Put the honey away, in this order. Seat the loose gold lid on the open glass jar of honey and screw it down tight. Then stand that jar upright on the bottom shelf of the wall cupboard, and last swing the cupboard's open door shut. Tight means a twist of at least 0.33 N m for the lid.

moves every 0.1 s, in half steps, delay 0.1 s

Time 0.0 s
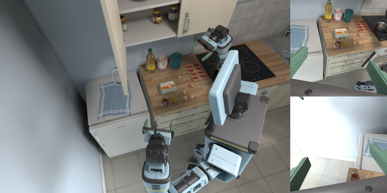C555 R572695465422536448442493581110e643746501 L508695346510551586599505486110e509736265

hold
R500506500503498501500 L500506504
R497514499509494499500 L501516513502500499500
R493530497518486499500 L502536527504498500500
R491546496528478500500 L504556542504498500500
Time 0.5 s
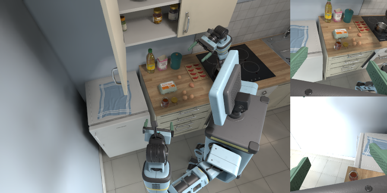C555 R572697465424538447439489579110e643746501 L508698348510550586599505486110e510737264

R488564496539470500500 L506574557506498499500
R484578496548464499500 L508586568508496498500
R482584497551460500500 L507592570508496498500
R483586499553460498500e483506499 L507592570509496499500
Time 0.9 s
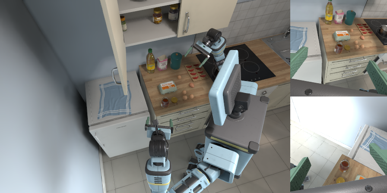C555 R568714464440558446421466551110e636750500 L510717363508545589599504489110e512747260

R484586500554460500500e505490501 L508594572509496499500
R485586502554460500500e511484503 L511594573508496498500
R485586502554460500500e505486501 L510592571508498498500
R481588504553460498497e500488500 L510594571509498499500
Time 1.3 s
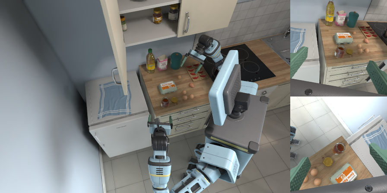C555 R564733464455579458412454509110e637748501 L512737379507539592600503491110e512757263

R480586502548456499500e495494499 L514594569509496499500
R482588501544452499496e487506498 L519594566508496498500
R484594500537446499500e485518498 L522594564508496498500
R483596499530442496495e481522495 L524594563508496498500
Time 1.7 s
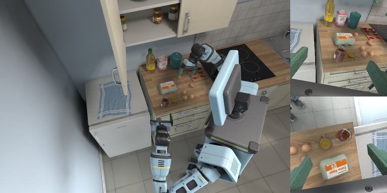C555 R560752464469591472417460462103e634749500 L515758393505533594600502494110e511770270

R481596500526440493500e478522495 L525594564509496499500
R481600500526440493495e475522494 L527596563508496498500
R483602499524438493500e473524493 L529596560508496498500
R484598500524438493495e469526491 L531592559509496499500
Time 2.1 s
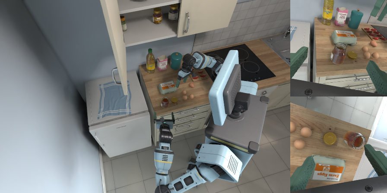C555 R557771464483596479438473427093e631753499 L521776406503528596600501496110e514783278

R482596501524438493500e467528487 L530592561507496500500
R480596502524438493497e467526487 L527590561506496499495
R482592501522444494500e472518489 L522584559506496499500
R485588502517452494500 L516580558503498498495
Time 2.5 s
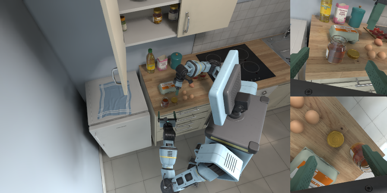C555 R552792464496600491477490403085e624758497 L527796419501522598600500499105e524801289

R489572502514464496500 L509564553
R493558500508478498500 L503554547
R496538500504490500500 L500540535
R498522501503496501500 L500524523
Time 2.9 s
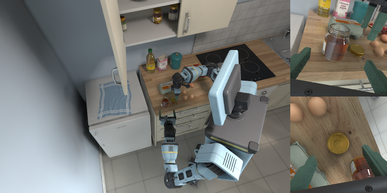C555 R550808464500600500500500400085e620763495 L528810431501521598600500500100e531809300

R500512500 L500512512
hold
L500502500
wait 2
R500506500
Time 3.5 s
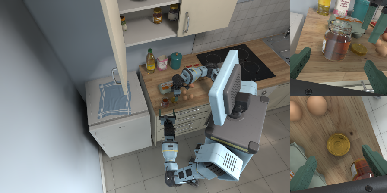C555 R550809464500600500501500400085e620764495 L528811433500521598600500500100e531810302

R498516501
R497532499
R496546500
R496552500
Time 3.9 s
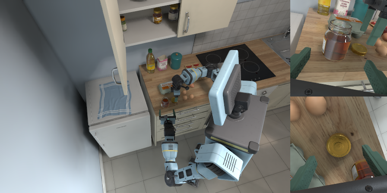C555 R550814464500600500501500400085e620767494 L528811432500521598600500500100e531810302

R498548501
R500538500
R500524500
R500512500
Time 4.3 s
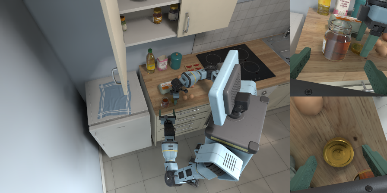C555 R549824465500600500501500400085e620770493 L528811432500521598600500500100e531810302

hold
hold
R500500500
R500504500
R498508501
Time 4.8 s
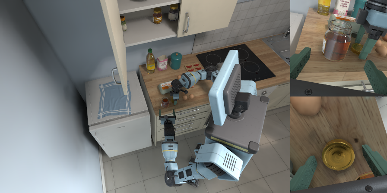C555 R549825465500600500500500400085e621770493 L528811432500521598600500500100e531810302

R498510501
R500510500
R502510499
R500500500
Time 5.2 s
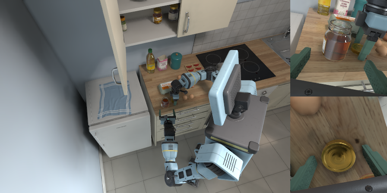C555 R549826465500600500500500400084e621771493 L528811432500521598600500500100e531809302

hold
hold
hold
hold
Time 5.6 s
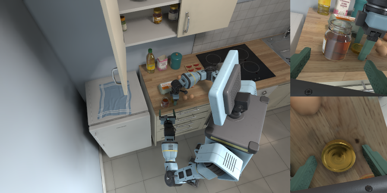C555 R549826465500600500500500400085e620771493 L528811432500521598600500500100e531810302

hold
R500500500500500500460
R500498500500500500460
R500498500500500500460
R500498500500500500460
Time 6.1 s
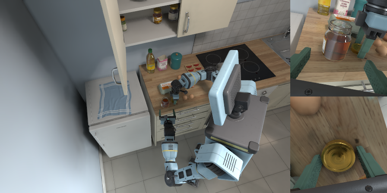C555 R549826465500600500501500400059e620771493 L528811432500521598600500500100e531810302

R500500500500500500490
R500500500500500500490
R500500500500500500490
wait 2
R500490500
R499476498
R496452498
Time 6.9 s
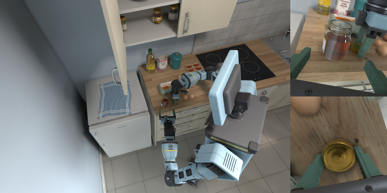C555 R549824465500600500501500400057e620770493 L528811432500521598600500500100e531810302

R493436497 L500500504
R492424495 L498504515
R490420495 L497506530
R479426492500502500500 L496508544
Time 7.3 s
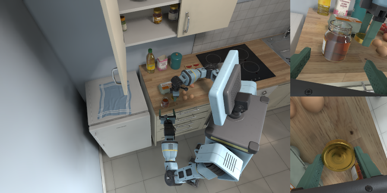C555 R548810464500600500501500400057e617763494 L528812435500521598600499500100e531810305

R467438485e459456494 L495512557
R453452477e448456487 L494512560
R444462473e441460480 L494510560
R442474470e441464475 L497512553
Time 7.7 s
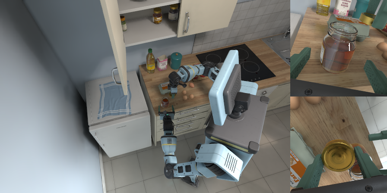C555 R541798461500600500500500400057e610757492 L527814445501521598600500500100e531809314

R443478471 L496510547
R450484474 L498508539
R457492479 L501508532
R470498485 L500504523
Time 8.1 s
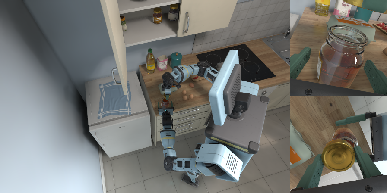C555 R528793454500600499500499400057e596751485 L527816457501521598600499500100e531808326

R483500491 L499502514
R492500495
L501502502
hold
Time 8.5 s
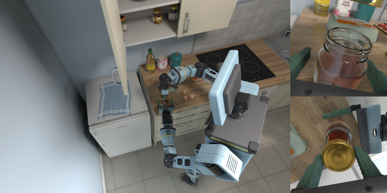C555 R525793452500600499500499400057e593751484 L527817459500521598600500500100e532807328

L500500500501500502460
L500500500501500502460
R500500500502500499500 L500500500500500500460
L500500500500500500460
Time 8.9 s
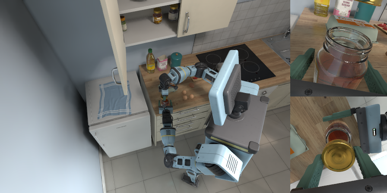C555 R525793452500600499500499400057e593751484 L527817459500521598600500500079e532807328

L500500500500500500460
L500500500500500500490
L500500500500500500490
L500500500500500500490
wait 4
R504506500
R509516499
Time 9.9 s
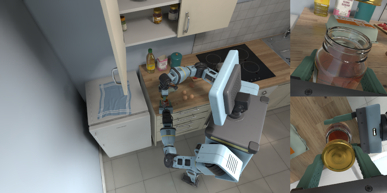C555 R525793452500600500500500400057e593751484 L527817460500521598600500500069e532807328

R512526500
R513530499
R511528498498498501500
R504522500
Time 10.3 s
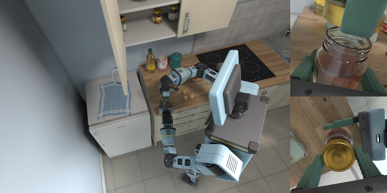C555 R527799452500600500500500400057e596754485 L527817460500521598600500500069e532807328

R502518499
R500516500
R500512500
R500506500
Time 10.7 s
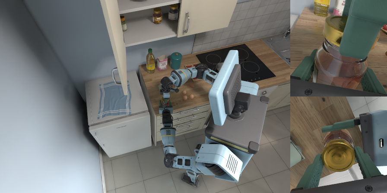C555 R527802452500600499501499400057e596755485 L527817460500521598600500500069e532807328

R500502500
hold
hold
R500502500501510502500
R500506500501526502500
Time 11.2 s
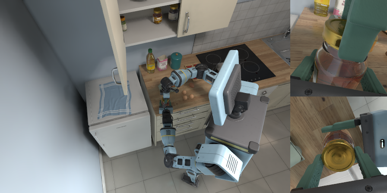C555 R527803452500600499500499400057e596756485 L527817460500521598600500500069e532807328

R500508500500546500500
R500508500500564500500
R500508500500576500500
R500508500500580500500
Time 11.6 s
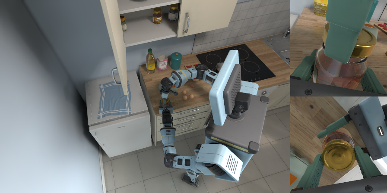C555 R528804452500600500455500410057e596757485 L527817460500521598600500500069e532807329

R499508498500582500500
R499508498500582500500
R499506498501582502500
R499506498501582502500
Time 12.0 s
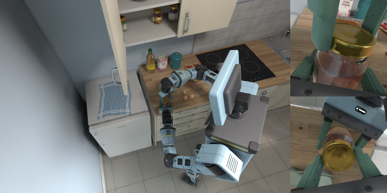C555 R528804452500600500412500452057e596759484 L527817460500521598600500500069e532807329

R499506498500582500500
R499506498500582500500
R498506497501580502500
R498506497501580502500
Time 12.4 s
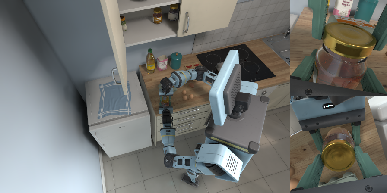C555 R528804452501600499400501503057e596760484 L527817460500521598600500500069e532807328

R498504497500582500500
R498504497500582500500 L500500500
R498506497501582502500
R498506497501580502500
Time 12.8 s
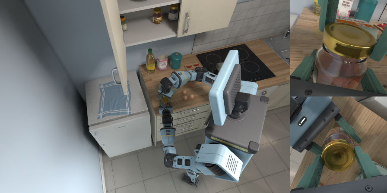C555 R528804452501600499425501566057e596763483 L527817459500520598600500500069e532807328

R498506497501580502500
R496504498501582502500
R496506498501582502500
R496506498501582502500
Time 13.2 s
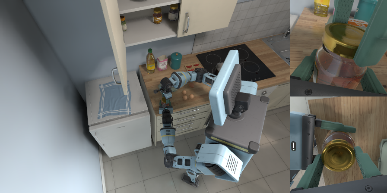C555 R528804452501600499476501597057e596765482 L527817459500520598600499500069e531807328

R496506498501582502500
R496504498501580502500
R496506498501580502500
R496506498501582502500
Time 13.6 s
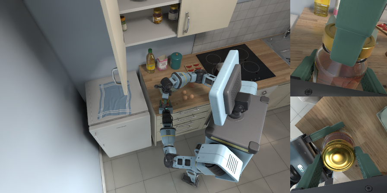C555 R528804452500600499535501594057e596767481 L527817459500520598600499500069e531807328

R496504498501582502500
R496506498500582500500
R496506498500580500500
R498506497501570502500
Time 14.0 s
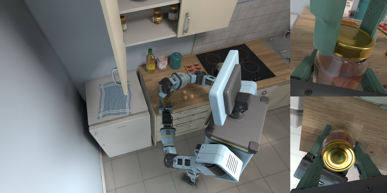C555 R528805452500600499582501557057e596770480 L527817459501521598600499500069e531807328

R499506498501560502500
R499506498500554500500
R496506498500554500500
R496506498500554500500
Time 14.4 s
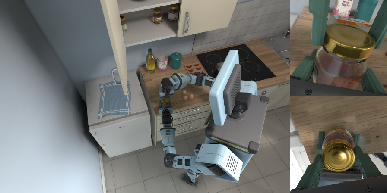C555 R528805452499600499597501523057e596772480 L527817459501521598600500499069e531807328

R498506497500554500500
R499506498500542500500
R500500500500498500500 L500500500500500500500
hold
